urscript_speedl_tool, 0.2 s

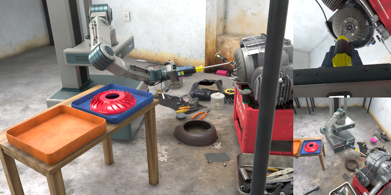R 200 556 1535, 97 -19 -13, 23 77 59, 31. Base. Camera 952, -2 42 91, 100 6 0

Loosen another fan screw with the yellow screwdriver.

speedl(in_tool([-0.009, 0.001, 0.002, 0.00, 0.00, 0.00]), a=5)
rq_move(206)
set_base([0.000, 0.000, 0.00])
